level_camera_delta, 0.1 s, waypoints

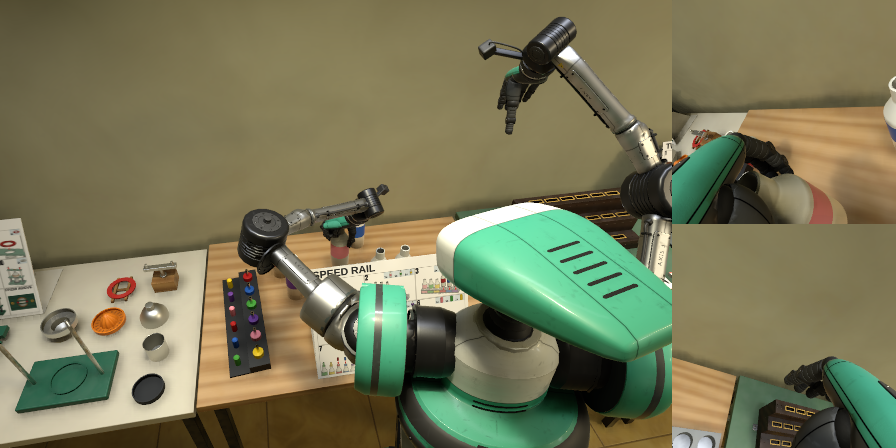R 377 444 868, 0 100 0, 18 0 98, 96, tips 15 -12 123, 21 106 124, 4 106 125, -13 107 122, -28 104 102. L 9 870 922, 0 100 1, 83 0 -56, 48, tips 15 -15 124, 24 -77 125, 6 -78 125, -10 -40 58, -21 -40 52. Base. Camera 1049, 0 66 75, 100 0 0

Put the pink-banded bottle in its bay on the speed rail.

R500500501500499500500 L538498454499498500486t502475495i498512498m500513496r500499499l500500500 B500501500
